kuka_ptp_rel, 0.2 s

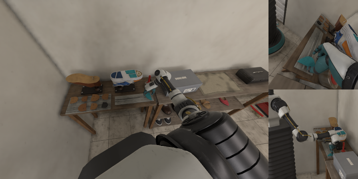R joints 16 36 72 71 -84 -80, 427 -400 51, 0 1 -100, 39 92 1, 34, tips 15 13 124, 15 81 125, 6 44 75, -10 41 66, -21 39 59. Torso joints 438. Base. Head -30 52. Camera 57 -43 754, 54 -31 -79, -50 -87 0

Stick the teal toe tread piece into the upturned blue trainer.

PTP_REL {A1 0.95, A2 -1.19, A3 -3.12, A4 -1.03, A5 0.70, A6 -2.26}
GRIP(34.3)
